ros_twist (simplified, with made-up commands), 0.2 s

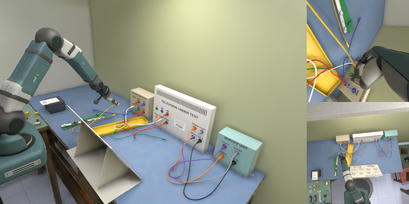R 648 185 143, 63 -39 -67, 27 92 -28, 0, tips 18 35 106, 19 55 108, 7 45 63. Base. Camera 16 -795 720, 63 65 -43, 73 -68 5

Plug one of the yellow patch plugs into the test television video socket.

twist: {linear: {x: 0.015, y: -0.167, z: 0.129}, angular: {x: -0.44, y: 0.08, z: 0.15}}
gripper: {position: 0.000}
thumb: {thumb_x: 0.000, thumb_y: 0.016, thumb_z: -0.007}
index: {index_x: 0.002, index_y: -0.010, index_z: -0.007}
middle: {middle_x: 0.000, middle_y: 0.000, middle_z: 0.000}
cmd_vel: {linear: {x: 0.000, y: 0.000}, angular: {z: 0.00}}
